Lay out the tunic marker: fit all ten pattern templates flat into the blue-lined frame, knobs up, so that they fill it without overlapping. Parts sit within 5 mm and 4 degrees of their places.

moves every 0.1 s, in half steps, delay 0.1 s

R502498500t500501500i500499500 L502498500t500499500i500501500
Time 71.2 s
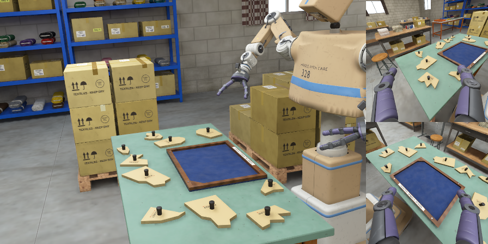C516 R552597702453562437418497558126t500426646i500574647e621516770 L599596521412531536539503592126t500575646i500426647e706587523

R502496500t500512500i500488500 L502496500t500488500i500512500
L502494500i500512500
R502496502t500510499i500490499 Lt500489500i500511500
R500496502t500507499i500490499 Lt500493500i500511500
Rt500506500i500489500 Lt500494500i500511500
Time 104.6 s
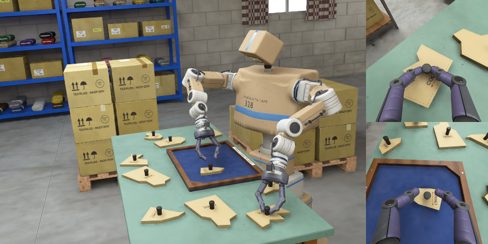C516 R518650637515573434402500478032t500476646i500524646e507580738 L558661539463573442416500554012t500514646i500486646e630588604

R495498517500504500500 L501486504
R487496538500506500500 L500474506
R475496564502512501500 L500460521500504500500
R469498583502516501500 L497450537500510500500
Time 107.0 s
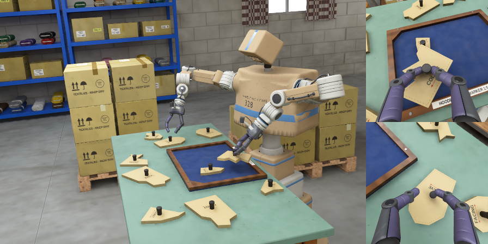C516 R473650746470581450414501552032t500476646i500524646e503587833 L546646641432573503505500600012t500514646i500486646e635574605

R492498519 L488498597500532500500
L488498597502530501500e442494518
L490496597502530501500e438492526
R504496499500500500500 L490496597500530500500e438492527
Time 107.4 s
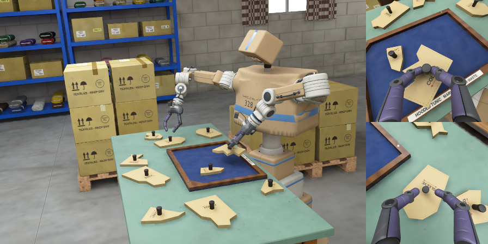C516 R471650749469582452416500554032t500476646i500524646e506589836 L542646665435573520530500595012t500514646i500486646e619572610

L490496599500530500500e437496529
L490496599502532501500e437500536
L490496599502532501500
L489498595500530500500
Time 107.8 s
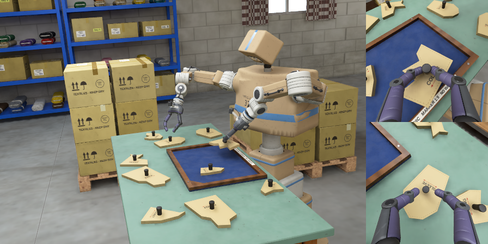C516 R471650749469582451416500554032t500476646i500524646e506589836 L540646685441573533549500587012t500514646i500486646e608571616

L490504589499528502500
L493514579501524502500
L495526559502518501500
L497534537502512501500
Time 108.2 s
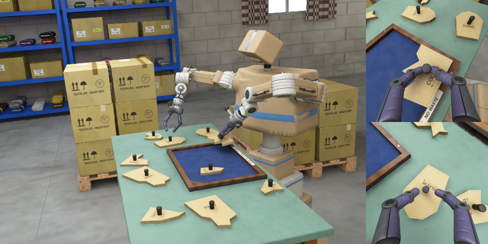C516 R471650749469582451416500554032t500476646i500524646e506589835 L538648703448573544565500576012t500514646i500486646e595573625

L501530517
L503518505
L502508499500500500500
hold
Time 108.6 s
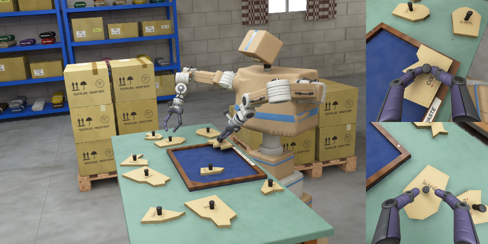C516 R471650749469582451416500554032t500476646i500524646e506589835 L537654707449573546567500574012t500514646i500486646e591580627

hold
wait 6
R504496499 L505498497
R505496497
hold
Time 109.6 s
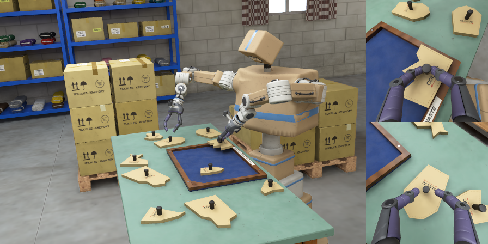C516 R472650749469582451416500554032t500476646i500524646e506589835 L537655707450573546568500574012t500514646i500486646e591580627

R502496499 L502498499
hold
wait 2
L505498497
L505500497
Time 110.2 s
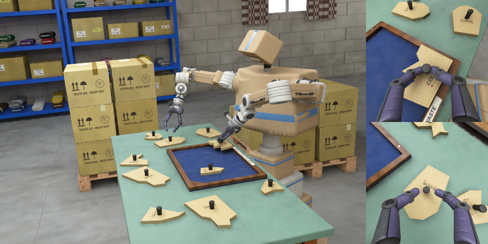C516 R472650749469582451416500554032t500476646i500524646e505589835 L537655706450573546568500574012t500514646i500486646e592580627

L503500497
L502502499
L502506499
L502508499
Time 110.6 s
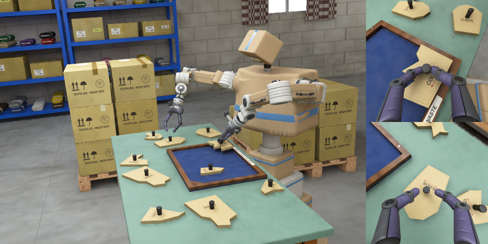C516 R472650749469582451416500554032t500476646i500524646e505589835 L538656706450573546568500574012t500514646i500486646e592582626

L504508499
L504508501
L505508504
L505506504
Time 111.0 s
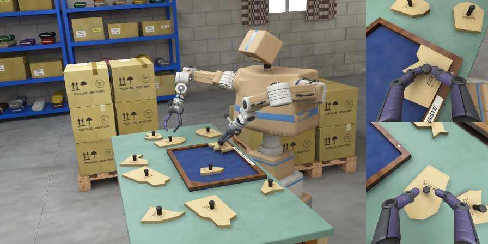C516 R472650749469582451416500554032t500476646i500524646e505589835 L538658706450573546568500574012t500514646i500486646e591583626

L506504502
L504504501
hold
hold
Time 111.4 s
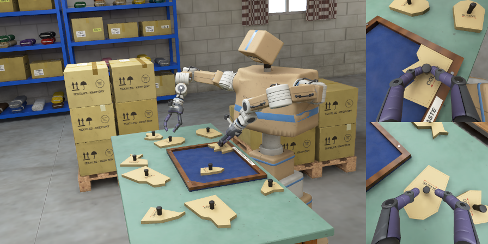C516 R472650749469582451416500554032t500476646i500524646e505589835 L538660706450573546568500574012t500514646i500486646e591585626

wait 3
Lt500494497i500508497
R501500498 Lt500499499i500502499
R501508496 Lt500502500i500499500
R500520494 L502496499t500504500i500497500
R500534494 Lt500507500i500494500
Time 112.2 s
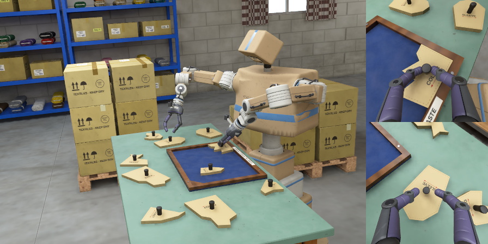C516 R471652748469582451416500554032t500476646i500524646e505589834 L538660706450573546568500574015t500516646i500484647e591585626

R500542494t500505500i500496500 L502494501t500509500i500491500
R500536494 L504488501t500506500i500494500
R501522496t500505500i500496500 L504478501e504476501
R504510501t500505500i500496500 L502464499
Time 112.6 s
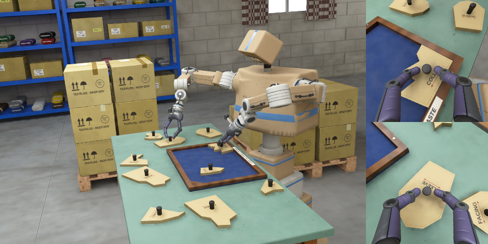C516 R471660747469582452416500554024t500480646i500521646e503590833 L538658707450573546568500574031t500524646i500477647e591582626

R504500501t500505500i500496500 L502454501
Rt500505500i500496500 L502460501
Rt500505500i500496500 L502472499
Rt500503500i500496500
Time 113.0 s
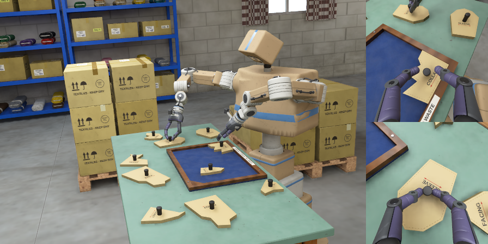C516 R471661747469582451416500554016t500485646i500517646e503590833 L538651707450573546568500574031t500524646i500476647e592576627

Rt500502499i500497499 L502494501
Rt500505497i500492497
Rt500509496i500487495
L505498497
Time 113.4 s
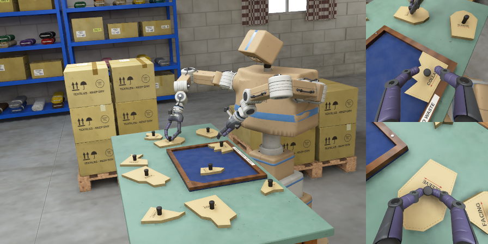C516 R471661747469582451416500554013t500487646i500516646e503590833 L538650706450573546568500574031t500524646i500476647e593575627

R502488501 L509496484500496500500
R505478497 L515496465500490500500
R511464484500502500500 L524498438498484499500
R516450467 L533498416499476498500
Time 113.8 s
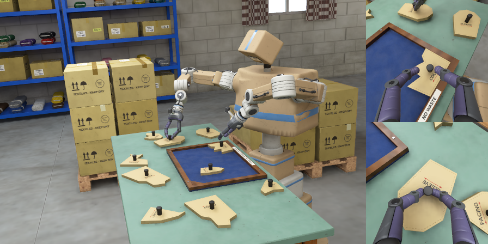C516 R471659747469582451416500554012t500487646i500516646e503590833 L540649701448573543564500577031t500524646i500476647e595575625

R527446443500504500500 L535498404499472498500e566490453
R535450423500508500500 L535498404499472498500e569492458
R541460410500510500500 L535498404499472498500e572494461
R543472402500510500500 L535498404499472498500e575496466
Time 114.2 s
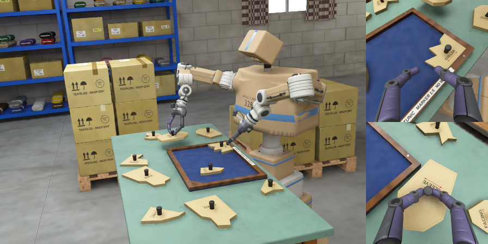C516 R477649733467582453418500558012t500487646i500516646e497581822 L547649680441575532547500588031t500524646i500476647e609574614

R545486403500508500500 L533498410499472498500
R544492407498508499500 L532498413499470498500
R544496407498510499500 L531498415499470498500
R545496403500510500500 L531498417497472497500
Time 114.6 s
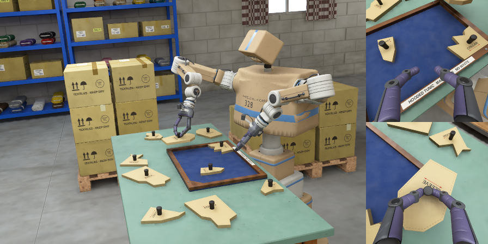C516 R485646713464582455422500563012t500487646i500516646e491569793 L553649660437575518527499596031t500524646i500476647e626573607

R545496403500510500500 L528498419499472498500
R544496407499508502500 L527498422499470496500e552498494
R544496407498508501500 L526498426499470496500e544496498
R544498409498508499500 L525496430499470498500e544498498
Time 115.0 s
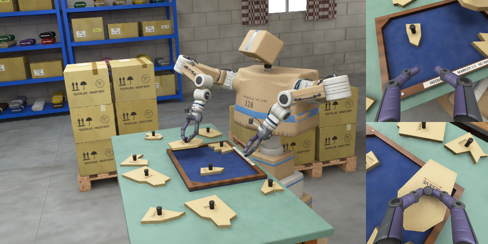C516 R496646689460582459428500569012t500487646i500516646e499564758 L560650640437577502503499600031t500524646i500476647e643574605

R541504412498508499500 L524496432499470498500
R536512421499508502500 L522496433499470498500
R527526445499506502500 L521498437499472498500
R516536467 L520498439499472496500
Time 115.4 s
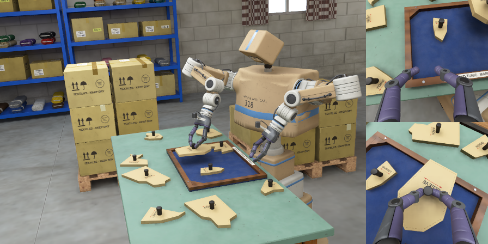C516 R503649673458582461432500573012t500487646i500516646e508566743 L564650626438578490484499599031t500524646i500476647e649575605

R506530487 L519496443499472496500
R502518499498500499500 L518496445499470498500
R501506504 L518496447501470498500
L517496449501470498500
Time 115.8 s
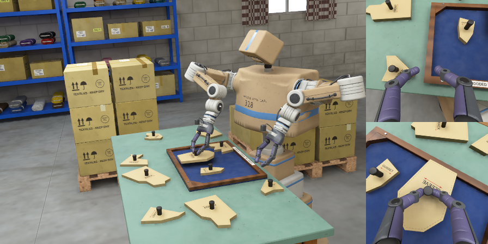C516 R504655669458582461432500574012t500487646i500516646e510571737 L569650613443579478463499593031t500524646i500476647e653576605

L516496453501470498500
L516496455499472498500
L512496458499472496500
L512496460501472496500
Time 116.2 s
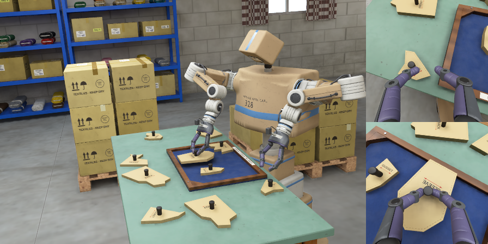C516 R504655669458582461432500574012t500487646i500516646e510572737 L573650600452581466442500581031t500524646i500476647e653575605

L510496465501472498500
L511496470501474498500
L508496479501482498500
L503496488500488500500
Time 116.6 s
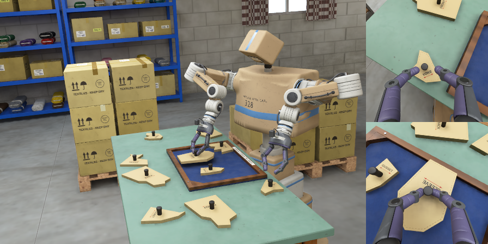C516 R504655669458582461432500574012t500487646i500516646e510572737 L575650593459582460429499570031t500524646i500476647e651574605

L501498496
hold
hold
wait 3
R499498504 L500496506
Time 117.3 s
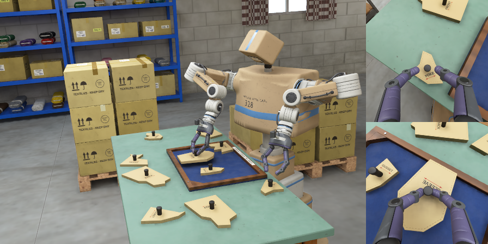C516 R504655669458582461432500574012t500487646i500516646e510572737 L575650592461582458426499568031t500524646i500476647e649573605

R498498506
Ri500487495
L499496504
hold
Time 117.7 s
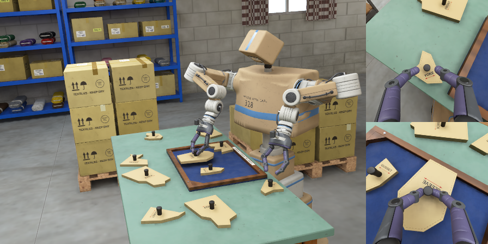C516 R504655670458582461432500574012t500487646i500515646e510572738 L575650592461582458427499568031t500524646i500476647e649573605

hold
R501498502
R501500504501500502500
R499502504
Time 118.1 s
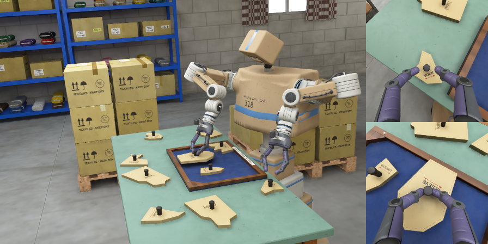C516 R504655670458582461432500574012t500487646i500515646e510572737 L575650593461582458427499568031t500524646i500476647e649573605

R499504502 L501496502
R501504502
R501506504
R499506504
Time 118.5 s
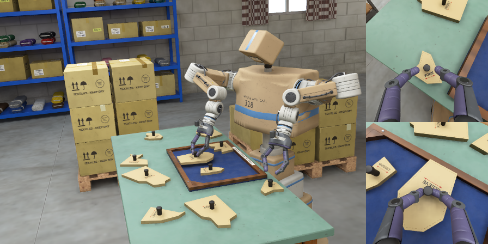C516 R504657670457582462432499574012t500487646i500515646e510573737 L575650592461582458426499568031t500524646i500476647e649573605

R499508502
R499508502
R499506502
hold
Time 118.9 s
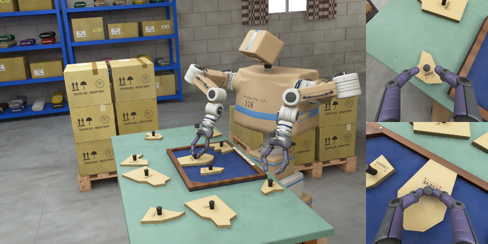C516 R503659670457582462432499574012t500487646i500515646e510574736 L575650592461582458426499568031t500524646i500476647e649573605

R499498504
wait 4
Rt500505498i500492497
Rt500501500i500499500 L499498502
Rt500498500i500502500 L498508499
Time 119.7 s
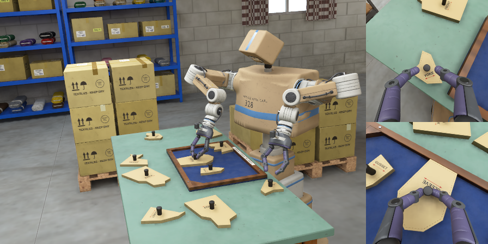C516 R503660670457582461432499574013t500486646i500516646e510575736 L575650592461582458426499568031t500524646i500476647e649573605

Rt500496500i500504500 L496520499
R499496502t500491500i500508500 L496534499
R501494502t500490500 L496544499t500495500i500505500
R501486502t500494500i500504500 L496538499
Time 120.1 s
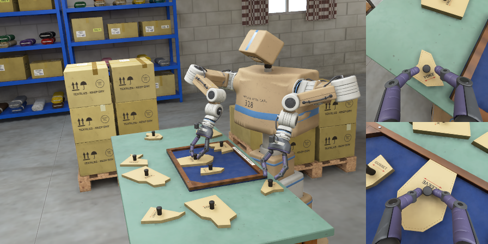C516 R503659670457582462432499574028t500478646i500522646e510574736 L574657591461582458426500568030t500523646i500477647e647577604

R501478502 L498524499t500495500i500505500
R501464504 L499508502t500495500i500505500
R501456502 Lt500495500i500505500
R501462502 L501496504t500495500i500505500
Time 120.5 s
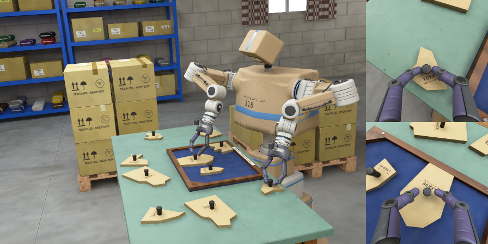C516 R503653670457582461432499574031t500476646i500523646e510570738 L573661591461582458426500568017t500516646i500483647e646579603

R501474502 Lt500495500i500505500
R501484502 Lt500498499i500504498
Lt500496498i500508497
Lt500493496i500513494
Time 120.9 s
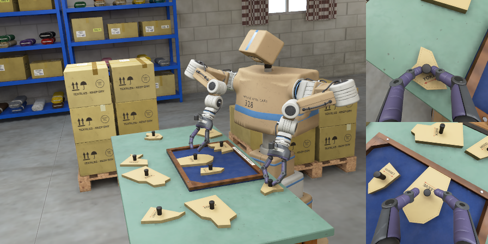C516 R503649670457582461432499574031t500476646i500523646e511568739 L573661591461582458427499568014t500515646i500485647e646579603

Lt500492497i500513495
R498498506 Lt500491497i500513495
R492498519501502498500e495494509 L501488504
R483496535504504495500 L500478506
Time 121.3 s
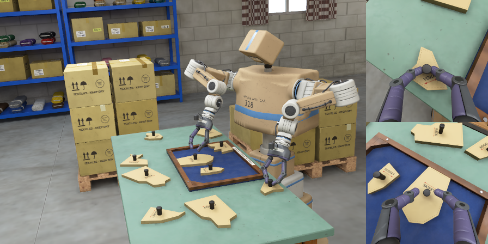C516 R503650670457582462432499574031t500476646i500523646e510568739 L573661591461582458426499568012t500514646i500486646e646579603

R471496556507506492500 L494462519500504500500t500492497
R459496575509508490500 L485450535500510500500
R453496590510510488500 L472446559500516500500
R449496594510512486500 L462450579500520500500
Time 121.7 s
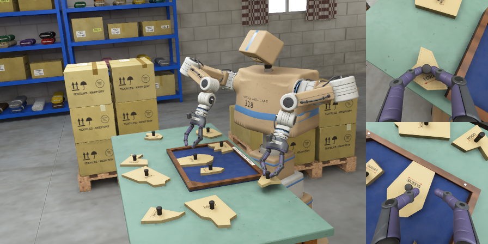C516 R496649683460586468436499577031t500476646i500523646e504566747 L571653596458582460430499571012t500514646i500486646e646576604

R447498595511512484500 L457462589500522500500
R449498594510512486500 L456476593501524498500e436462519
R449496594510512486500 L455486595501526498500e431466523
R449496594510512486500 L453492595500526500500
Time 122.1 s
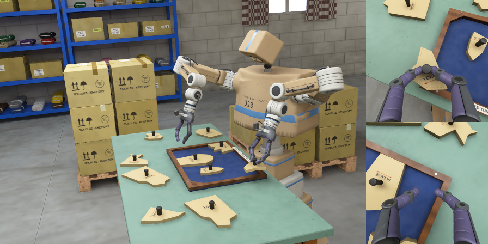C516 R484649704467592478443500582031t500476646i500523646e496566765 L561646615453582468443499582012t500514646i500486646e635567608

R449498594511512484500 L453498597500528500500
R448498593511512484500 L455498595500526500500
R448496593508512486500 L455498595502526501500
R450496592508510486500e499504560 L455496595501526502500e437492538
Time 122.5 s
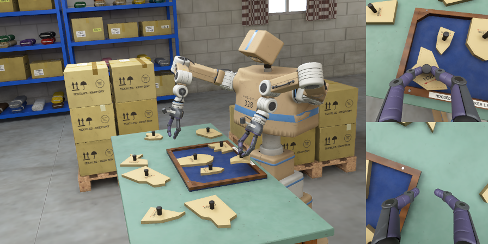C516 R473649724477596487451500587031t500476646i500523646e492567782 L551646636448582478461500592012t500514646i500486646e618563614

R449496594508510486500e502502551 L456496593499526502500
R448496593508512486500 L455496595500528500500
R450498592508512486500 L456498593502526501500
R450498592508512486500 L456498593502526501500
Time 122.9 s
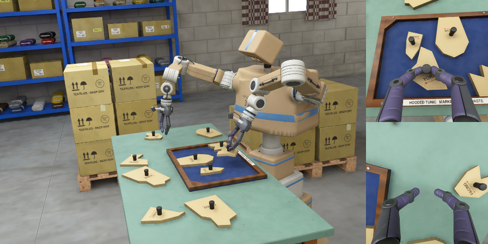C516 R460650747489599494459501591031t500476646i500523646e492569798 L539646660444582490482500598012t500514646i500486646e601562626

R451496590506512485500 L456496591502526501500
R453496590506512485500 L457498589502526501500
R456496585508510488500e498494479 L459506584499524502500
R459496575508508488500e496496463 L463514577499522502500
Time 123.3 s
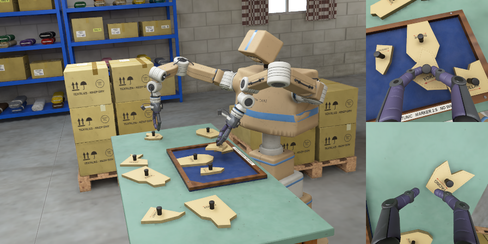C516 R450650767500600499467501594031t500476646i500523646e492570799 L529647679443582500500500600012t500514646i500486646e590564636

R468494557505506491500e494502463 L474526559501518502500
R481496536504504495500 L485534535502512501500
R493496517 L495528515
L501518504
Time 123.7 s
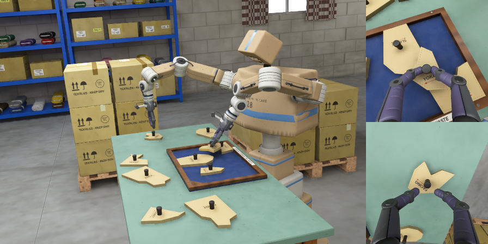C516 R444649775506600501470501595031t500476646i500523646e491570794 L524653688444582506510499600012t500514646i500486646e585569641

L504508501
L504502499499500502500
hold
hold
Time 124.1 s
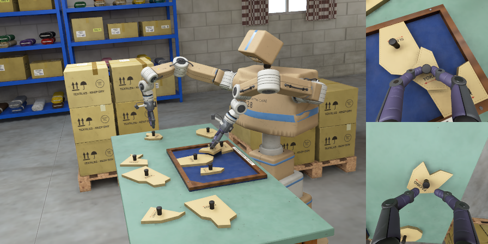C516 R444649776505600501470500595031t500476646i500523646e491570794 L524655689443582506510500600012t500514646i500486646e584571641

hold
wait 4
R509498498 L505496497
L506496495
R507496498
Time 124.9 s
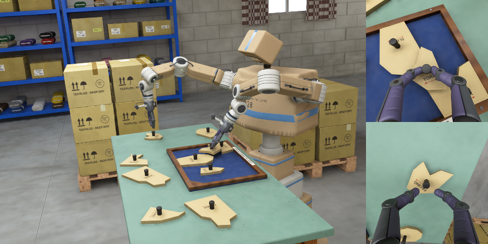C516 R444650775505600502470500595031t500476646i500523646e491570794 L524655688443582506510500600012t500514646i500486646e584571641

hold
hold
hold
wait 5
L504500499
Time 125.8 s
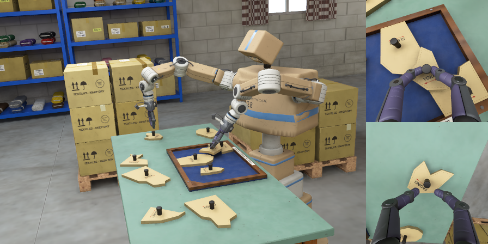C516 R445649775505600502470500595031t500476646i500523646e491570794 L524655688443582506510500600012t500514646i500486646e584571640

L504502499500502500500
L504506499
L504508501e496502505
L502508501e496502505
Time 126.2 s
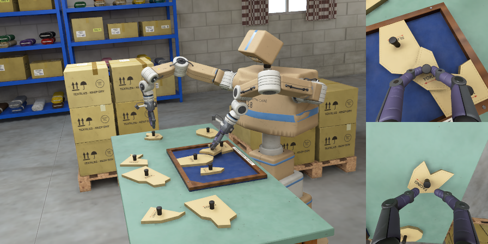C516 R445649775505600502470500595031t500476646i500523646e491570794 L525657688443582506511500599012t500514646i500486646e584572641

L502506501e495510503
L504508499e496512499
L504508499
L502506499
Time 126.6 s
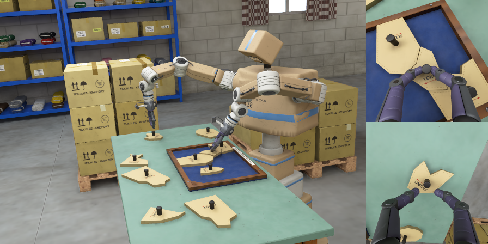C516 R445649775505600502470500595031t500476646i500523646e491570794 L525659688443582506511500599012t500514646i500486646e584573641

L502504499
hold
L504498501
hold
hold
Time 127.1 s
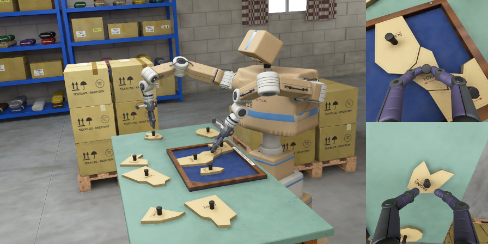C516 R445649775505600501470500595031t500476646i500523646e491570794 L525660688443582506511500599012t500514646i500486646e583574641

hold
R506498502 Lt500494497i500509497
R508500502 Lt500498499i500503499
R506508500 Lt500501500i500499500
R504518499 L502496499t500503500i500497500
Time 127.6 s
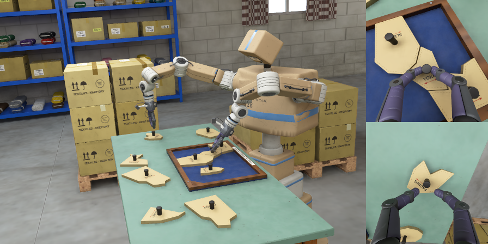C516 R445650775505600501470500595031t500476646i500523646e491570795 L525660688443582506511500599013t500514646i500485646e583574641

R504534499 Lt500506500i500495500
R504546499t500505500i500496500 L502494501t500510500i500491500
R504536499 L502488501t500507500i500494500
R504522501t500505500i500496500 L504478501
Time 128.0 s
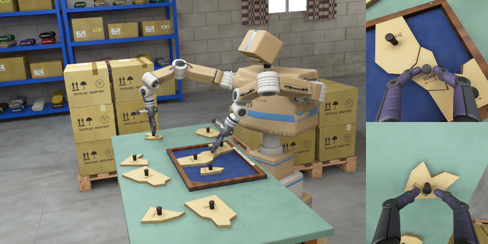C516 R445659775505600502470500595027t500478646i500522646e490574796 L525659688443582506511500599028t500523646i500478647e583574641

R504508499t500505500i500496500 L504464499
R504500499t500505500i500496500 L502454499
Rt500505500i500496500 L502460499
Rt500505500i500495500 L504474501
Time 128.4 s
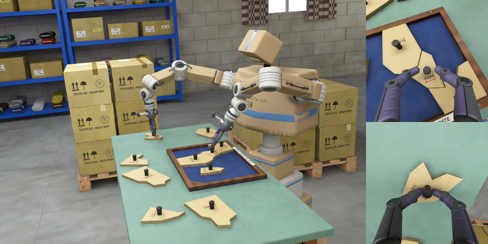C516 R445661775505600502470500595016t500485646i500517646e489575796 L525651688443582506511500599031t500524646i500477647e585569640

R504496501500502500500t500501500i500498500
Rt500503498i500495498 L502494501
Rt500506497i500491496
Rt500508496i500489495
